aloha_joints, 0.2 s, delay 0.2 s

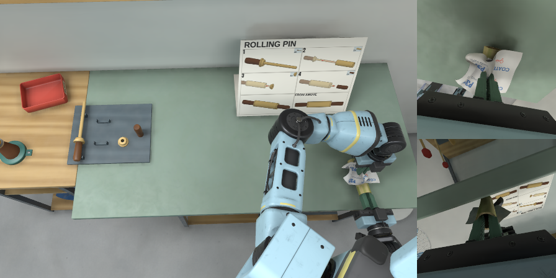R joints 18 6 -45 97 0 -17 14, 438 93 42, 71 67 -19, -67 74 10, 10. L joints 88 31 -91 85 88 -78 -84, 485 140 62, -13 -13 -98, 69 -73 1, 4. Torso joints 490. Base. Camera -76 362 1097, 29 23 -93, 63 -78 0
[1.540, 0.540, -1.595, 1.476, 1.538, -1.353, -1.462, 0.03, 0.313, 0.103, -0.784, 1.691, -0.009, -0.288, 0.238, 0.09, 0.490, 0.000, 0.000, 0.000]

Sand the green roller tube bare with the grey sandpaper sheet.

[1.533, 0.533, -1.598, 1.565, 1.518, -1.350, -1.366, 0.06, 0.322, 0.106, -0.793, 1.690, -0.012, -0.290, 0.231, 0.20, 0.490, 0.000, 0.000, 0.000]
